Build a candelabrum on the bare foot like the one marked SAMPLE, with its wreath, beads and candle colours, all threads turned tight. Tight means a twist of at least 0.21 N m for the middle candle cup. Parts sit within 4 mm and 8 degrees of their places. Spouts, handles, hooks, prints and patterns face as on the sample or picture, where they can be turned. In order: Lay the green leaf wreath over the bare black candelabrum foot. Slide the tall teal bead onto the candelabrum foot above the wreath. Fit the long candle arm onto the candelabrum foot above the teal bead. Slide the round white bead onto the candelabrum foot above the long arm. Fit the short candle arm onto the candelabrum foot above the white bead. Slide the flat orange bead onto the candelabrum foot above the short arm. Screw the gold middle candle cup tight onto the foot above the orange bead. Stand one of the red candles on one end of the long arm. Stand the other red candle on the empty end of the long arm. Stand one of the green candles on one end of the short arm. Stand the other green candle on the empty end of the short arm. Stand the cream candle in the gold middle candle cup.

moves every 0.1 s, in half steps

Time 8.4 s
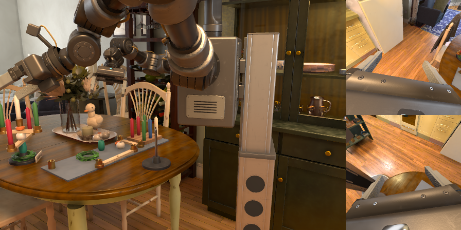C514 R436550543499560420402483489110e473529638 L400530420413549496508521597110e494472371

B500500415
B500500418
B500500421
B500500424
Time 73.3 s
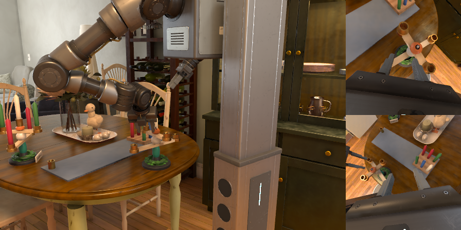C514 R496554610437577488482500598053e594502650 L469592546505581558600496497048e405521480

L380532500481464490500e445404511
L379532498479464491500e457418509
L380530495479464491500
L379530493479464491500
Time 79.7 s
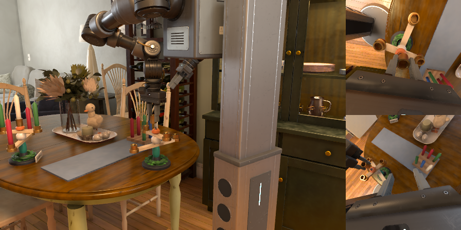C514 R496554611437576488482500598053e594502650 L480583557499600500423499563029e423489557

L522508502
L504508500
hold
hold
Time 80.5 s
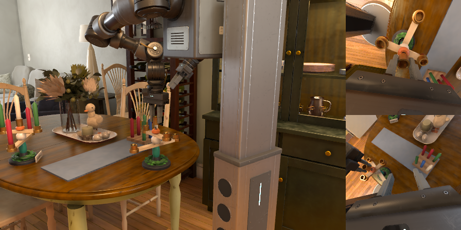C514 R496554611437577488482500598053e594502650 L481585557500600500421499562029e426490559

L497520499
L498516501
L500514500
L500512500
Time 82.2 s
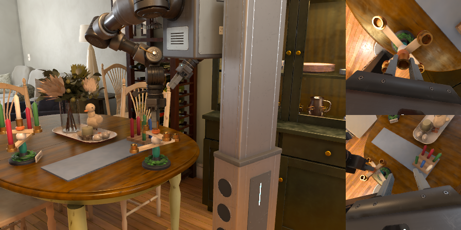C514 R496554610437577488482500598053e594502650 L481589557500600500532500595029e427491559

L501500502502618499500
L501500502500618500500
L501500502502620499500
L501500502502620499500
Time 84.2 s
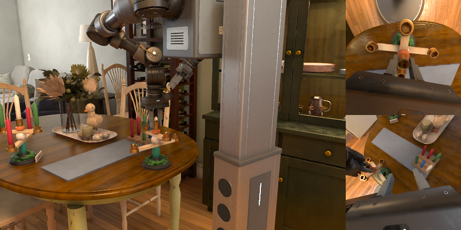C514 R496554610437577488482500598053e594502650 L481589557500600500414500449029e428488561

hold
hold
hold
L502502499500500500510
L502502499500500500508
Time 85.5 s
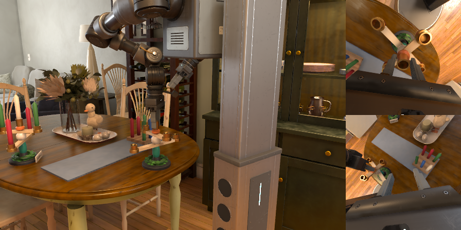C514 R496554610437577488482500598053e594502650 L481590557500600500483500402037e427490559

L500500500500376500500
L500500500500376500500e496512493
L500500500500374500500
L500498500500376500500
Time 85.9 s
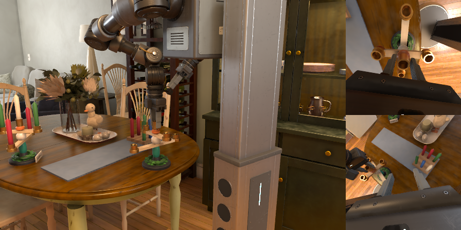C514 R496554610437577488482500598053e594502650 L481590557500600500561500420037e426493558

L500498500500376500500
L500500500500376500500e497508495
L500500500500376500500
L500500500500376500500
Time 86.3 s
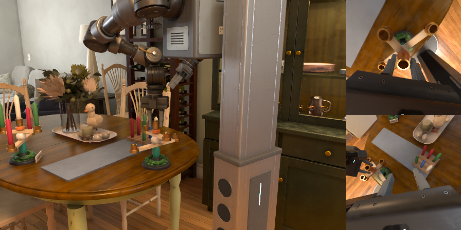C514 R496554610437577488482500598053e594502650 L481589557500600500600500491037e425495556

L502500499500376500500
L499500498500376500500
L499500498500376500500
L500500500500376500500e504490507
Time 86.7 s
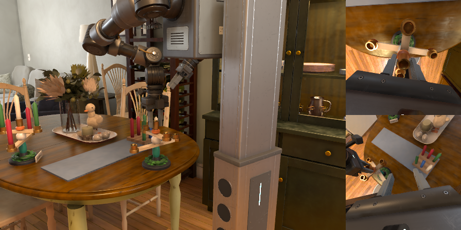C514 R496554610437577488482500598053e594502650 L481589557500600501574499567037e424498554

L502500499499376498500e506480512
L501498502500376500500
L500498500497376499500
L500498500497376499500
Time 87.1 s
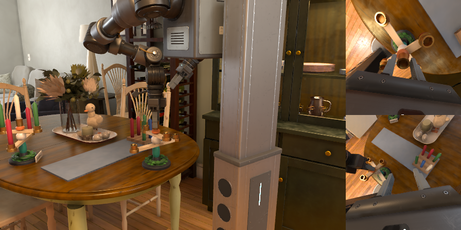C514 R496554611437577488482500598053e594502650 L481589558500600500501500600037e425496555

L499500498500376500500e500502500
L499500498500376500500e507488510
L500500500500376500500
L500500500500376500500
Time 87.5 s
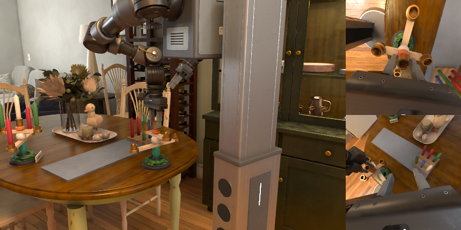C514 R496554611437577488482500598053e594502650 L481589557500600500427500569037e425496556

L500500500500376500500e497508495
L500500500499376498500
L500500500499400498500
L502500499500444500500
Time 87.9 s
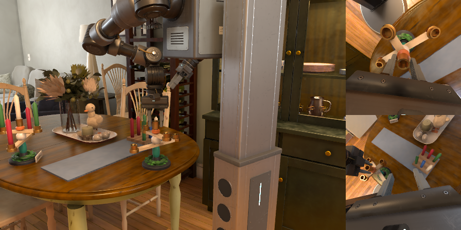C514 R496554610437577488482500598053e594502650 L481589557501600500400501503037e424498554

hold
hold
hold
L499500498500502500481
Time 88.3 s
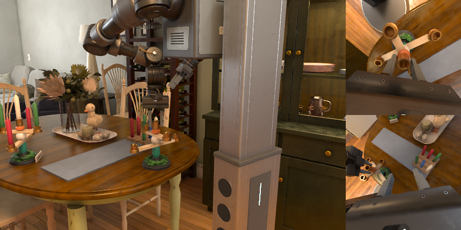C514 R496554611437577488482500598053e594502650 L481589557500600501400500499037e424498554

hold
hold
hold
hold
hold
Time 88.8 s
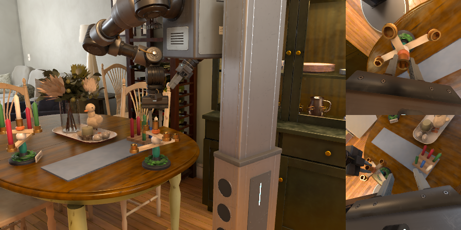C514 R496554610437577488482500598053e594502650 L481589557500600501400500500029e424498554

L501500502500508500500
L501500502500546500500
L501500502500588500500e502486508
L501500502500616500500
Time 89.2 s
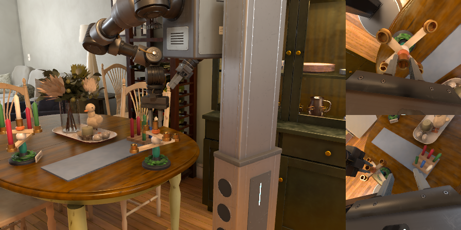C514 R496554610437577488482500598053e594502650 L481589557500600500407500536029e424497555

L503500501500624500500
L503500501500622500500
L503500501500624500500
L503500501500624500500e506486511
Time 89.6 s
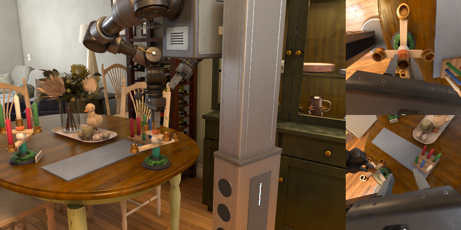C514 R496554610437577488482500598053e594502650 L481589557501600500464500593029e425495556

L502500499500624500500
L502500499500624500500
L502500499501624502500e506488511
L502500499503624501500
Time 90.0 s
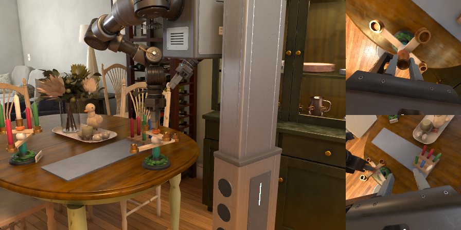C514 R496554611437577488482500598053e594502650 L481589557500600500544500590029e426493558

L502500499502624499500e507484510
L502500499500626500500
L502500499500626500500
L502500499500624500500
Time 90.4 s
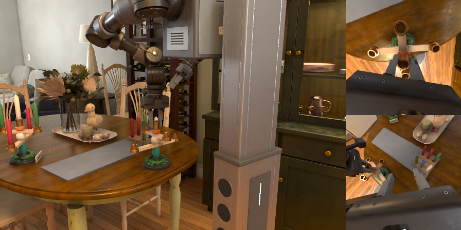C514 R496554611437577488482500598053e594502650 L481589558500600500596500528029e427490560

L502500499500622500500e507486510
L501500497502624499500
L501500497502624499500
L501500497500624500500e495510494
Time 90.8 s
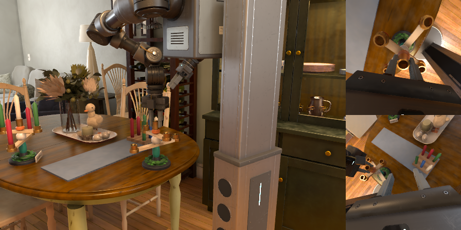C514 R496554611437577488482500598053e594502650 L481589558500600500586500449029e428488561

L501500497500624500500
L501500497500624500500
L499500498500624500500
L499500498500624500500e500498500
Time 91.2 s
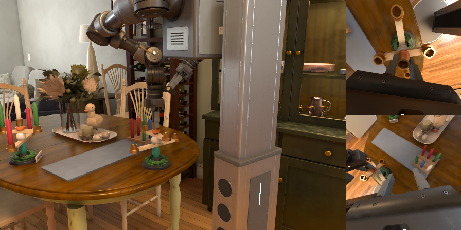C514 R496554611437577488482500598053e594502650 L481589557501600500521500402029e428488561

L499500498500624500500e497508495
L500500500501624502500
L500500500502624499500
L500500500502626499500
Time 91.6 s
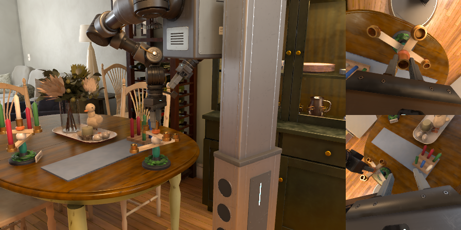C514 R496554610437577488482500598053e594502650 L481590557500600500442500418029e428489561

L500500500502616499500
L500500500502578499500
L500500500500536500500
hold
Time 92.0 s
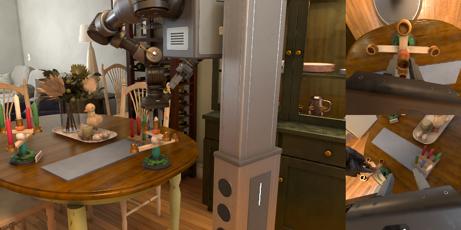C514 R496554610437577488482500598053e594502650 L481590557500600500412500452029e429487561

hold
L500500500500498500510
L500500500500500500508
hold
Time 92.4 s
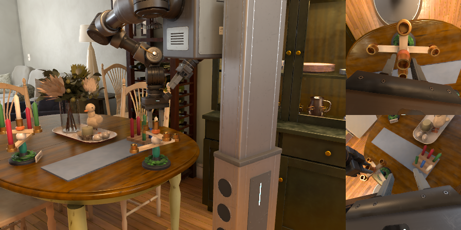C514 R496554610437577488482500598053e594502650 L481590557500600500412500452039e429487561

L500500500500500500500
L500500500500492500500
L500500500500454500500
L500500500500410500500e497508495
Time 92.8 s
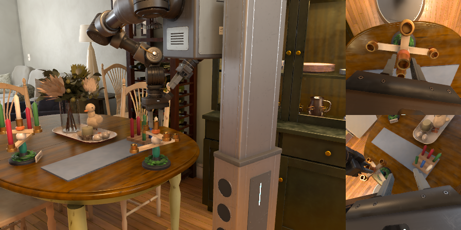C514 R496554610437577488482500598053e594502650 L481590557500600500422500437037e428488561

L500500500500382500500
L500500500500376500500
L500500500500376500500
L499500498500376500500e495508494
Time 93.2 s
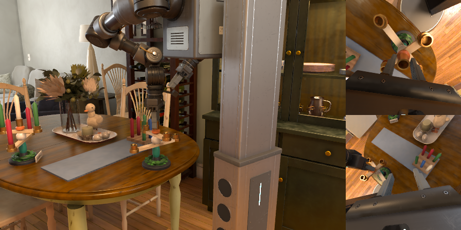C514 R496554610437577488482500598053e594502650 L481590557500600500493500400037e427490559

L500500500500376500500
L500500500500376500500
L500500500500376500500
L499500498500376500500
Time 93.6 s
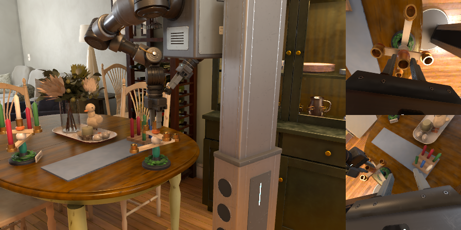C514 R496554611437577488482500598053e594502650 L481590557500600500568500427037e426492558

L502500499500376500500
L500500500500376500500e500510496
L500500500500376500500
L500500500500376500500
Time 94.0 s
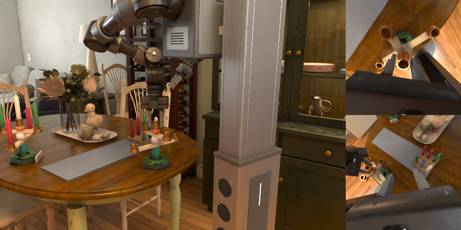C514 R496554610437577488482500598053e594502650 L481590557500600500600500501037e425495556

L502500499500378500500
L500500500500376500500
L500500500499376498500e499508494
L499500498499376498500
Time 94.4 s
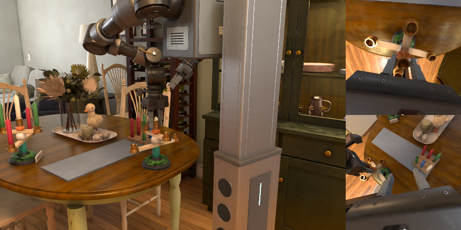C514 R496554610437577488482500598053e594502650 L481590557501600500567499574037e424498555

L500500500500376500500e502488508
L500500500498376501500
L501498502498376501500e504492507
L502500499499376498500
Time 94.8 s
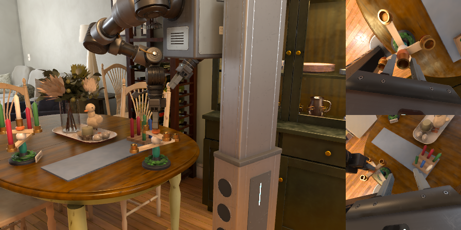C514 R496554611437577488482500598053e594502650 L481590557500600500491500600037e425497555

L499500498500376500500
L499500498500376500500e501498502
L500500500500376500500e506484512
L501500502500376500500
